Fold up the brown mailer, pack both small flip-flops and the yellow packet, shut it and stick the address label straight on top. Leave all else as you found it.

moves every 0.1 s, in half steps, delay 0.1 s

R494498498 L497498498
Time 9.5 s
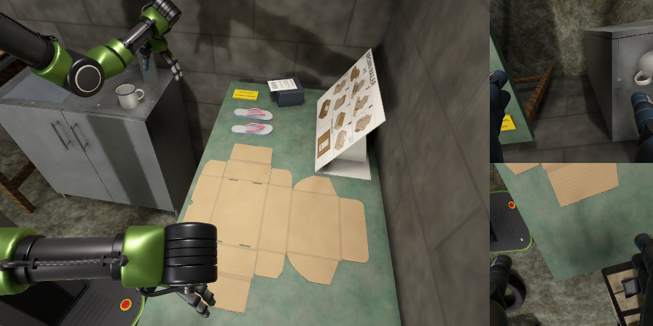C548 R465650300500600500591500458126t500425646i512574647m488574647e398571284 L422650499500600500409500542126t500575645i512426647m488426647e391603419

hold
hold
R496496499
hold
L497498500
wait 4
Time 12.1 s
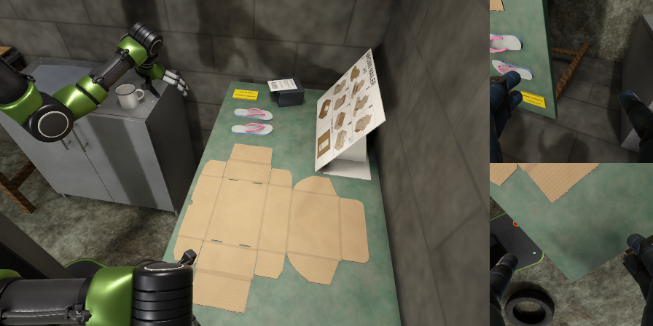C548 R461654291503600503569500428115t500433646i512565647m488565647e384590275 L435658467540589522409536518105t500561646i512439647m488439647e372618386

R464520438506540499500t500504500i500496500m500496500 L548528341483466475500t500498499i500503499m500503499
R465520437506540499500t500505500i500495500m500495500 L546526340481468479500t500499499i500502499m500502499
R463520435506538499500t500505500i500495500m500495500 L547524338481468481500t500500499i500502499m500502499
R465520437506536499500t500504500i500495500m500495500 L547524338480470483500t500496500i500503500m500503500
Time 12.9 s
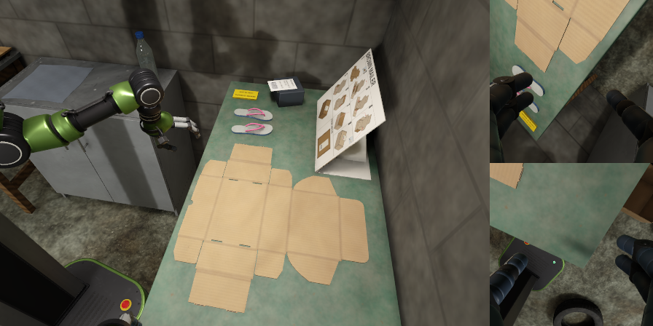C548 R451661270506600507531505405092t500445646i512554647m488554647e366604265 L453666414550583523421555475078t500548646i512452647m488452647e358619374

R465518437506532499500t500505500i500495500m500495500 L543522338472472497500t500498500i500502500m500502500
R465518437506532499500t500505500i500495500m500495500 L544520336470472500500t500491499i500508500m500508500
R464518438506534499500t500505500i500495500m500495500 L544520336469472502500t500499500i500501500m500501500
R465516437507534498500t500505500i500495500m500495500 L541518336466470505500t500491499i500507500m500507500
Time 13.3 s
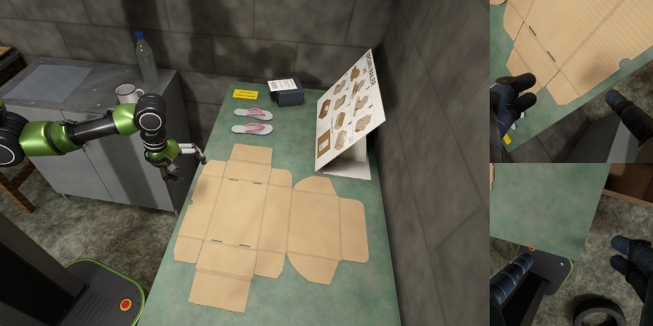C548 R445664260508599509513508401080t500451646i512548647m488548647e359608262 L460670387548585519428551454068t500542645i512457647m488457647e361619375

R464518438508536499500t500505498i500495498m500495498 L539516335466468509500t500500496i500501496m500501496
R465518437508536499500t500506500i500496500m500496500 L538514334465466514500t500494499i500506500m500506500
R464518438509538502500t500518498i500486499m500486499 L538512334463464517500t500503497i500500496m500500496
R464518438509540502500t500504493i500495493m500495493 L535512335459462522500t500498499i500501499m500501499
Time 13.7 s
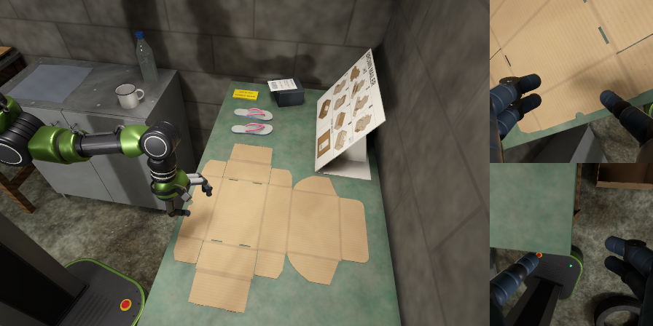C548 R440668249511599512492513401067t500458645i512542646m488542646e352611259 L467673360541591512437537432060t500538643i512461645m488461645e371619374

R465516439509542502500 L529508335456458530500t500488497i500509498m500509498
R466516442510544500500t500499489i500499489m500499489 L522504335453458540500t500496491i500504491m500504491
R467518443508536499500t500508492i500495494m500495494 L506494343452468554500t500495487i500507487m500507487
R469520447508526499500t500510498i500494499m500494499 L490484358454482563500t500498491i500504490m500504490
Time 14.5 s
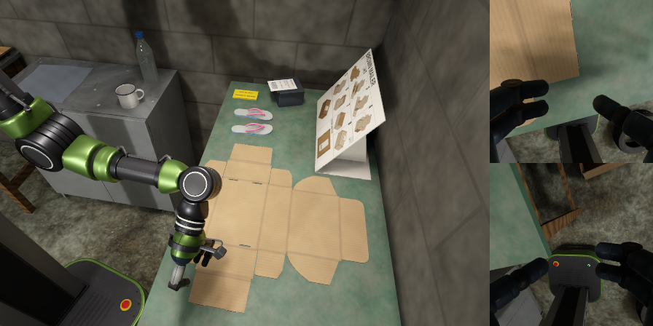C548 R431673233515597516460521411045t500469630i512531632m488531632e344613256 L469673316498598480458481411043t500530631i512470632m488470632e395613366

R496498502t500509497i500496498m500496498 Lt500499499
Rt500516493i500491496m500491496 L500498500
Rt500499500i500499500m500499500
hold
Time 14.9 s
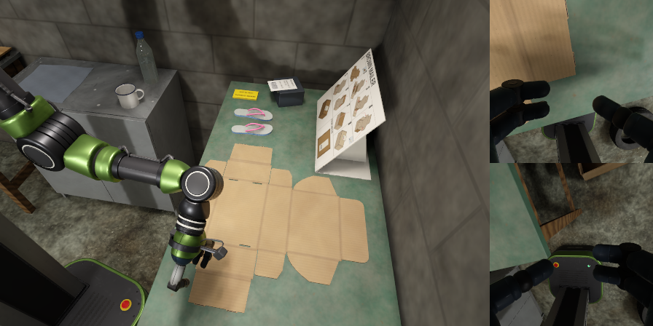C548 R431673233516597516460521411028t500480626i512525628m488525628e343613257 L469673316497598479458480412040t500529630i512472631m488472631e395613366

Rt500491504
L498498499
hold
hold
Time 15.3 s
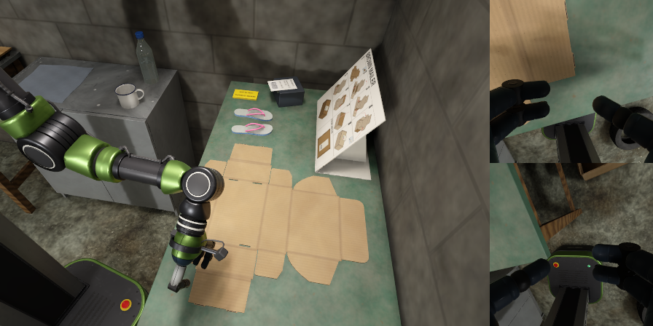C548 R431673233516597516460521411039t500471630i512528630m488528630e343613257 L470673315497598479458480412040t500529629i512472631m488472631e395613366

B501502501
B504509504
B508519508
B513529513
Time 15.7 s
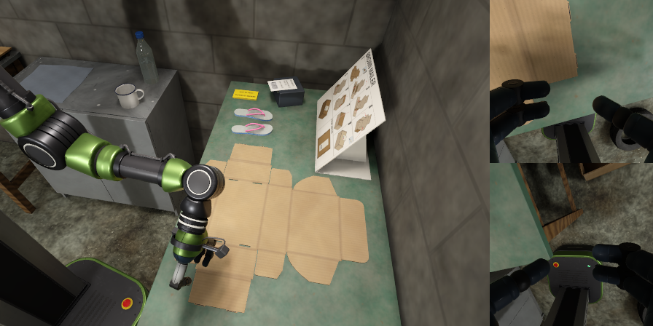C548 R434673236516597517461522411040t500471630i512528630m488528630e348613260 L472672319498598479459480411040t500529629i512472631m488472631e398613370

B517538517
B520545521
B523552523
B525557525
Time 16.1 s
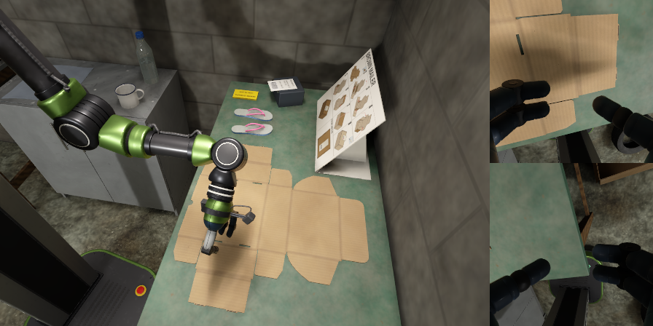C548 R456673258514597517466521408040t500471630i512528630m488528630e368613275 L489673343499598479464480409040t500529629i512472631m488472631e412613388

B526560527
B526561528
B526561528
B525560527
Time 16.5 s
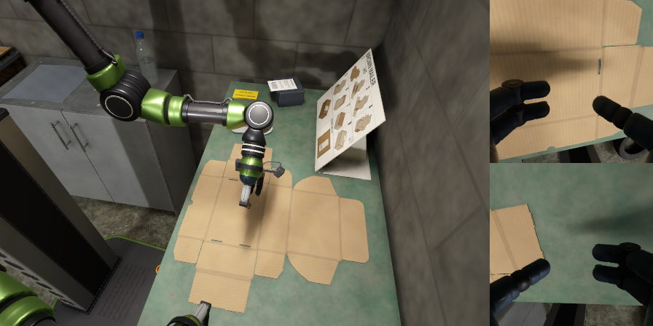C548 R483673289513597518474521406040t500471630i512528630m488528630e393613299 L509673376501598479472480406040t500529629i512472631m488472631e427613415

B524556526
B522551523
B520544520
B516537517
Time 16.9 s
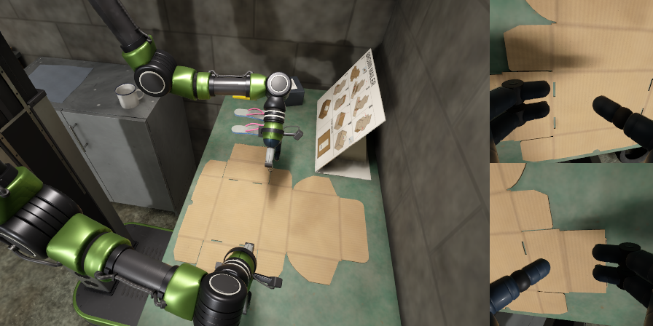C548 R504673318511598519481521404040t500471630i512528630m488528630e413613321 L523673407502598478478479405040t500529629i512472631m488472631e439613439

B512528513
B508518508
B504508504
hold
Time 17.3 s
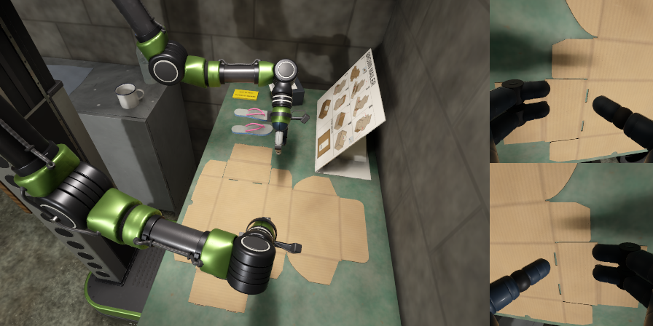C548 R512673329511598519483521404040t500471630i512528630m488528630e421613330 L528673419503598478481479404040t500529629i512472631m488472631e443613449

hold
hold
hold
hold
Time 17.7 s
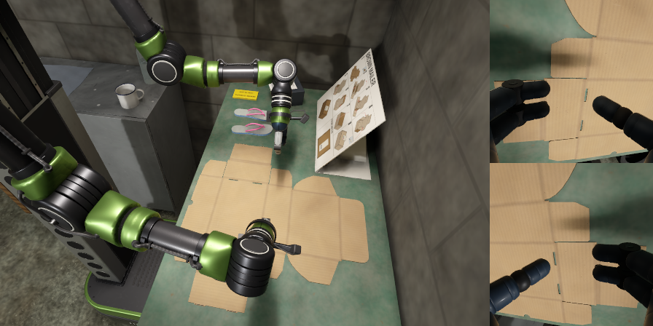C548 R511673328511597520483521404040t500471630i512528630m488528630e421613329 L528673418503598479481480404040t500529629i512472631m488472631e443613449

hold
hold
hold
hold
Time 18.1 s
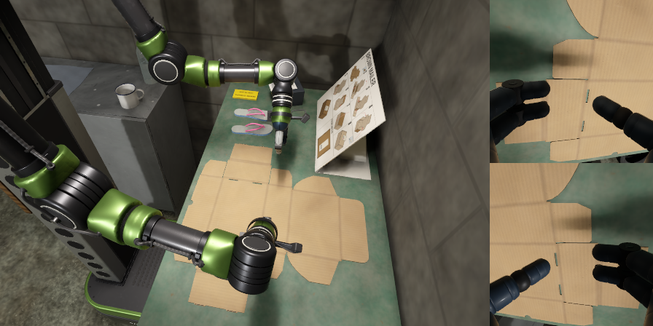C548 R511673329511598519484521404040t500471630i512528630m488528630e421613330 L528673418503598479481480404040t500529629i512472631m488472631e443613449

R501534498500500503500 L501534498500500503500
R506570499501500508500 L507570498501500506500
R510598500502500511500 L511598496501502508500
R511604498502500511500 L512606497501502508500
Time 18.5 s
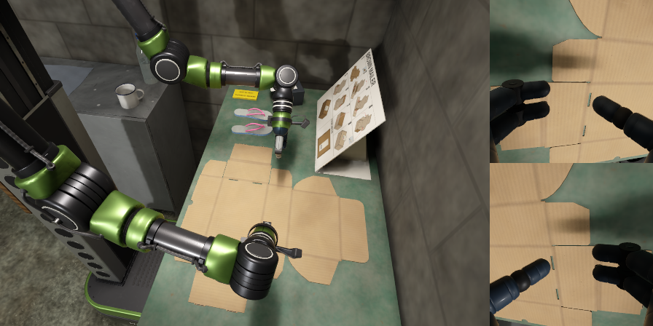C548 R512682328507598520483521404040t500471630i512528630m488528630e426611328 L529682418500598479481479404040t500529629i512472631m488472631e448611448

R508606499 L508606496501500508500
R503602500 L502600497
R499578502499500502500 L498578496
R496550505 L495552496
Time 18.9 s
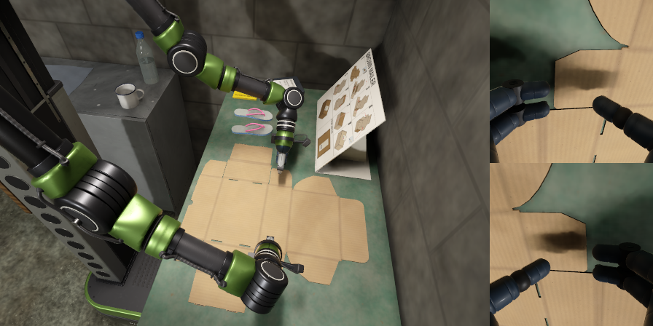C548 R514700328504598521482521404040t500471630i512528630m488528630e437605324 L531699417496598479482479404040t500529629i512472631m488472631e462603448

R497524510 L493526492
R497512515i500501501m500501501 L489512487
R497510520i500501502m500501502 L489510482
R499510522 L488510479i500499502m500499502
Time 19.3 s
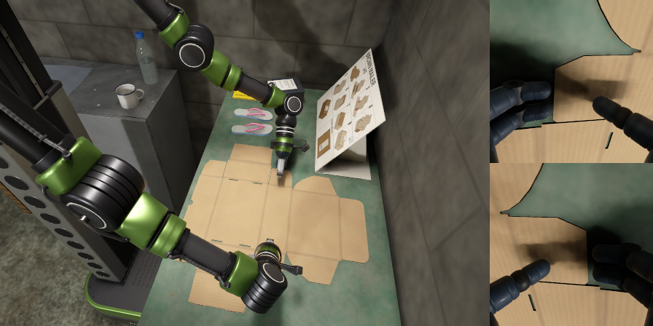C548 R514701330504598519482520404039t500471630i512527629m488527629e441602324 L531701416497598480482480404039t500529629i512473629m488473629e465601447

R499508519m500501503 L490506483i500498502m500498502
R497504515i500501503 L489502487m500498503
R496496512 L490496490i500499503
R494486511i500500503m500500503 L490486493
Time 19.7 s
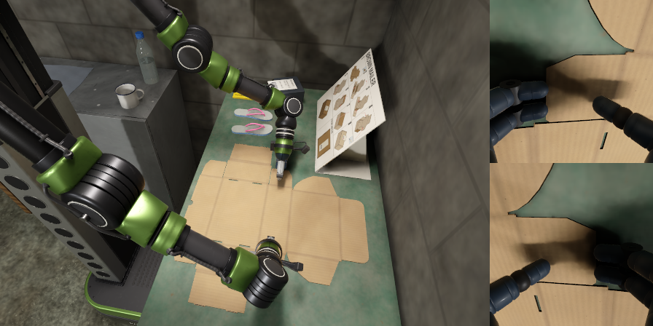C548 R515701331504598519482519404042t500471630i512530630m488530630e439603325 L530701414497598481482481404042t500529629i512470631m488469630e463602446

R495474514i500499502 L490474490i500502502m500502502
R497462515i500497501m500497501 L489462487m500504501
R497450520 L489450482i500505499
R499444529i500493498m500493498 L486444472i500507498m500507498
